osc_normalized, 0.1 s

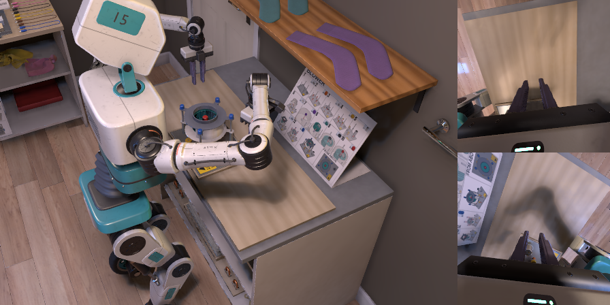R 454 -168 987, 0 1 -100, -95 -31 -1, 28. L 454 330 946, 0 0 -100, 100 0 0, 29. Base. Camera -227 -1247 2142, 34 64 -69, 89 -46 0

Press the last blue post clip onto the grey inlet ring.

[0.000, -0.145, -0.024, 0.000, 0.000, 0.000, 0.57, 0.000, 0.000, 0.000, 0.000, 0.000, 0.000, 0.55, 0.000, 0.000, 0.000]
